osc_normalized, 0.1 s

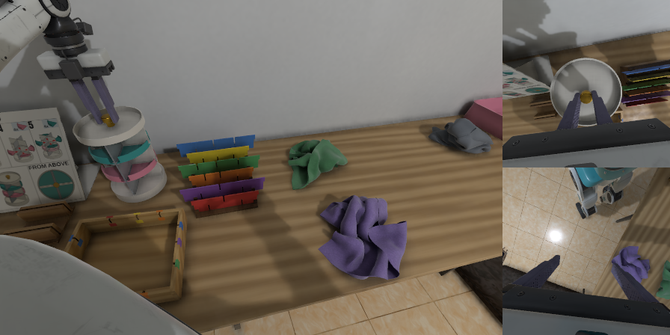R 310 -290 344, 0 0 -100, 58 81 0, 128. L 426 631 272, 0 0 -100, 62 -79 1, 28. Base. Camera 143 37 583, 64 33 -69, 46 -89 0

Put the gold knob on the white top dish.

[0.000, 0.000, 0.000, 0.000, 0.000, 0.000, -1.00, 0.000, 0.000, 0.000, 0.000, 0.000, 0.000, 0.39, 0.000, 0.000, 0.000]
